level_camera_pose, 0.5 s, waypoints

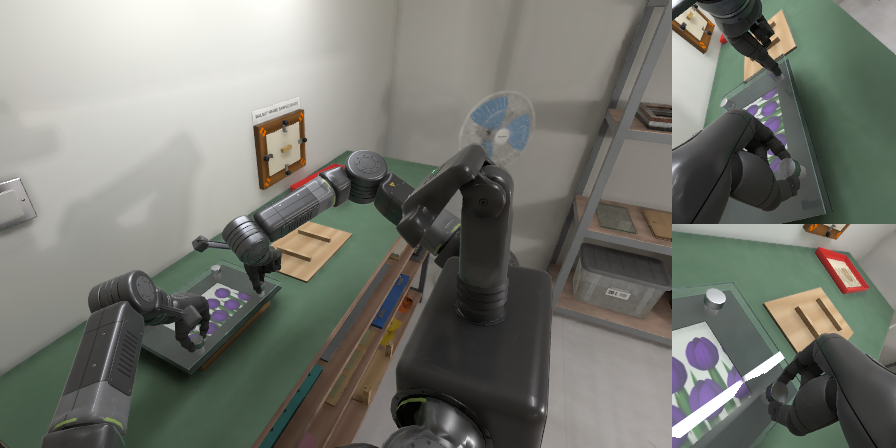R -180 575 699, 1 100 0, 4 0 100, 10, tips 14 29 124, 15 63 126, 7 45 63, -10 43 56, -22 42 51. L -275 575 522, 0 100 0, -30 0 -96, 9, tips 15 -30 124, 15 -63 126, 7 -45 63, -10 -43 56, -22 -42 51. Base. Camera 652, 1 50 87, 100 -1 0
R455644425501600500504500600010t500500500i500500500m500500500r500500500l500500500 L431644380500600500470500404009t500500500i500500500m500500500r500500500l500500500 B500500500

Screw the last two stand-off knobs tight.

R455644425500600500530500595013t500498500i500501500r500499500l501499500 L431644380500600500446500416013t500502500i500499500l501500501
